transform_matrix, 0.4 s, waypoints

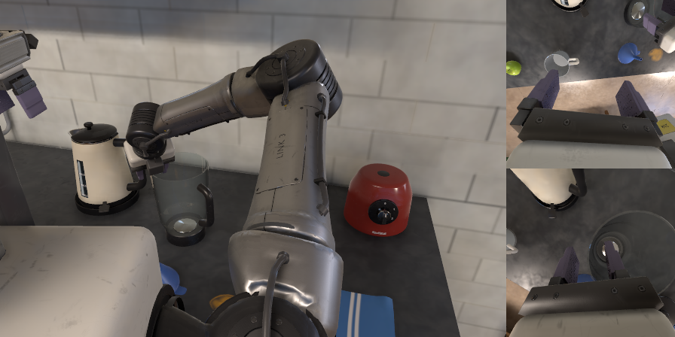R 619 9 1111, 54 20 -82, 44 -90 7, 44. L 567 238 1278, 13 -18 -98, -46 -88 10, 94. Base. Camera -153 -225 1550, 87 0 -50, 0 -100 0
right matrix: 0.719 0.440 0.538 0.619 0.397 -0.895 0.202 0.009 0.571 0.069 -0.818 1.111; gripper: 0.044
left matrix: 0.880 -0.457 0.127 0.567 -0.433 -0.884 -0.177 0.238 0.193 0.101 -0.976 1.278; gripper: 0.094
base: 0.000 0.000 0.000

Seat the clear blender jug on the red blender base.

right matrix: 0.718 0.440 0.539 0.619 0.397 -0.895 0.202 0.010 0.571 0.068 -0.818 1.084; gripper: 0.004
left matrix: 0.880 -0.457 0.127 0.567 -0.433 -0.884 -0.178 0.238 0.194 0.101 -0.976 1.278
